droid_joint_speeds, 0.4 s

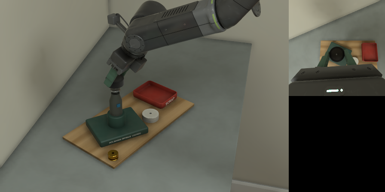R joints 10 39 77 -9 35 -164, 681 -196 189, 46 -17 -87, -34 -94 0, 49. Torso joints 479. Camera 356 798 828, 20 -81 -56, -97 -24 0

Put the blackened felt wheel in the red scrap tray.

[0.15, -0.09, -0.10, 0.05, 0.19, -0.07, 0.60, 0.000]
